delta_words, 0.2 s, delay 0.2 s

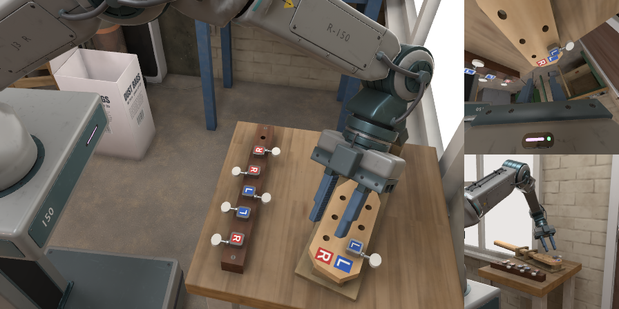R 127 470 301, -35 79 -51, 68 -16 -71, 34. Camera 588, -2 73 68, 100 3 0

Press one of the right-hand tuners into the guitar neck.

R left 35 down 1 away 6 tipaway 6 cw 11 tipright 12
